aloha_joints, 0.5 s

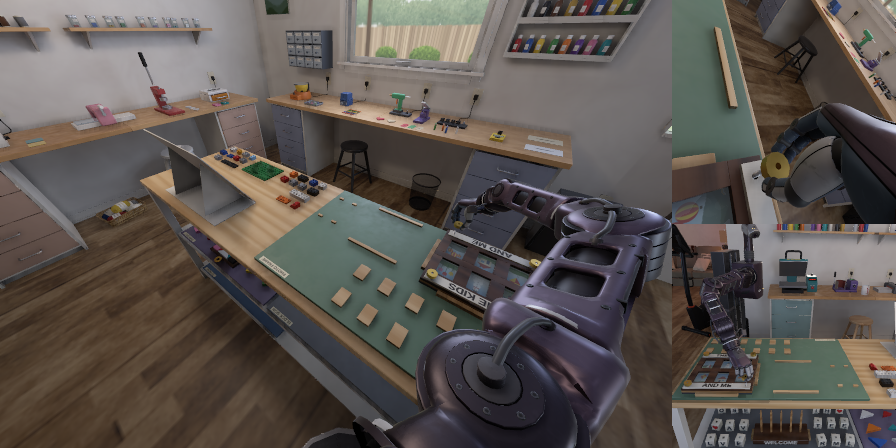R joints 71 99 -97 57 120 -35 -21, 289 -714 87, 0 0 -100, 84 -55 0, 21, tips 13 21 104, 20 55 105, 6 55 105, -9 36 47, -18 35 43. Torso joints 633. Base. Camera 115 -58 562, 59 -48 -65, -63 -77 0
[1.234, 1.734, -1.693, 0.993, 2.102, -0.604, -0.362, 0.26, 0.013, 0.021, 0.104, 0.020, 0.055, 0.105, 0.006, 0.055, 0.105, -0.009, 0.036, 0.047, -0.018, 0.035, 0.043, 0.633, 0.000, 0.000, 0.000]

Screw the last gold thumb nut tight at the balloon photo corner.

[1.238, 1.715, -1.738, 0.971, 2.157, -0.578, -0.398, 0.08, 0.013, 0.032, 0.102, 0.019, 0.051, 0.104, 0.005, 0.049, 0.103, -0.008, 0.035, 0.047, -0.018, 0.035, 0.043, 0.633, 0.000, 0.000, 0.000]
